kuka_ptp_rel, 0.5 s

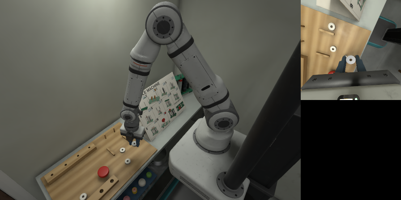R joints -35 30 135 0 16 101, 361 213 128, 0 0 -100, -91 -40 0, 29. Torso joints 597. Base. Camera -39 513 793, 53 -58 -61, -75 -66 -3

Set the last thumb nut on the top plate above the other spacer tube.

PTP_REL {A1 19.94, A2 -10.49, A3 1.99, A4 0.14, A5 8.63, A6 -28.87}
GRIP(0.4)
